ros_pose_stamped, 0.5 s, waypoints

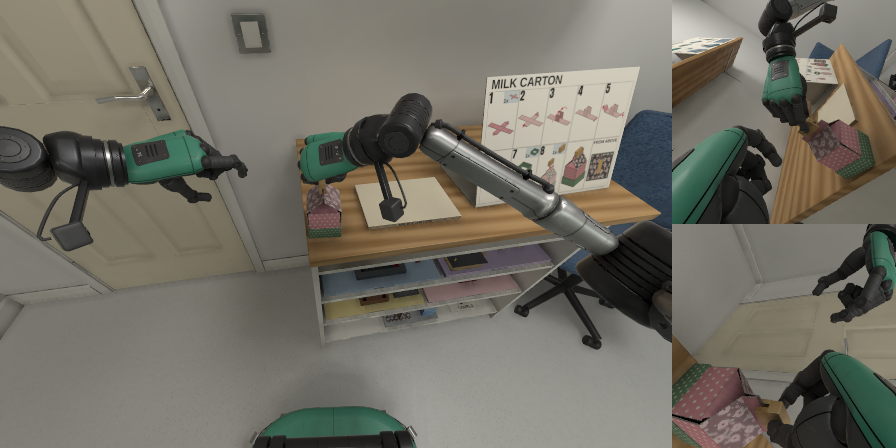R 532 13 145, 62 4 -78, -7 100 0, 2, tips 15 35 124, 16 59 125, 7 45 63, -10 42 56, -22 41 51. L 481 182 175, 47 -29 -84, -26 86 -44, 41, tips 15 -9 117, 15 -86 118, 7 -44 74, -9 -40 66, -21 -39 60. Base. Head -2 41. Camera 140 -2 450, 67 -2 -74, -3 -100 0
right_pose: {position: {x: 0.5324, y: 0.0126, z: 0.1446}, orientation: {x: -0.032, y: 0.943, z: 0.009, w: 0.331}}
right_gripper: {position: 0.0020}
right_thumb: {thumb_x: 0.0153, thumb_y: 0.0348, thumb_z: 0.1241}
right_index: {index_x: 0.0157, index_y: 0.0586, index_z: 0.1252}
right_middle: {middle_x: 0.0066, middle_y: 0.0450, middle_z: 0.0627}
right_ring: {ring_x: -0.0101, ring_y: 0.0423, ring_z: 0.0562}
right_little: {little_x: -0.0217, little_y: 0.0414, little_z: 0.0513}
left_pose: {position: {x: 0.4813, y: 0.1816, z: 0.1752}, orientation: {x: -0.181, y: 0.941, z: -0.194, w: 0.211}}
left_gripper: {position: 0.0409}
left_thumb: {thumb_x: 0.0153, thumb_y: -0.0086, thumb_z: 0.1171}
left_index: {index_x: 0.0149, index_y: -0.0856, index_z: 0.1183}
left_middle: {middle_x: 0.0067, middle_y: -0.0435, middle_z: 0.0736}
left_ring: {ring_x: -0.0095, ring_y: -0.0403, ring_z: 0.0659}
left_little: {little_x: -0.0210, little_y: -0.0387, little_z: 0.0601}
base: {forward: 0.0000, left: 0.0000, turn_left: 0.000}
head: {pan: -0.030, tilt: 0.709}

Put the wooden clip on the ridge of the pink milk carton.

right_pose: {position: {x: 0.5330, y: 0.0128, z: 0.1390}, orientation: {x: -0.033, y: 0.943, z: 0.010, w: 0.331}}
right_gripper: {position: 0.0000}
right_thumb: {thumb_x: 0.0170, thumb_y: 0.0477, thumb_z: 0.1201}
right_index: {index_x: 0.0175, index_y: 0.0465, index_z: 0.1210}
right_middle: {middle_x: 0.0065, middle_y: 0.0450, middle_z: 0.0625}
right_ring: {ring_x: -0.0097, ring_y: 0.0410, ring_z: 0.0575}
right_little: {little_x: -0.0211, little_y: 0.0405, little_z: 0.0520}
left_gripper: {position: 0.0413}
left_thumb: {thumb_x: 0.0148, thumb_y: -0.0082, thumb_z: 0.1170}
left_index: {index_x: 0.0147, index_y: -0.0857, index_z: 0.1185}
left_middle: {middle_x: 0.0067, middle_y: -0.0435, middle_z: 0.0737}
left_ring: {ring_x: -0.0095, ring_y: -0.0405, ring_z: 0.0659}
left_little: {little_x: -0.0208, little_y: -0.0386, little_z: 0.0601}
base: {forward: 0.0007, left: 0.0001, turn_left: 0.000}
head: {pan: -0.033, tilt: 0.709}
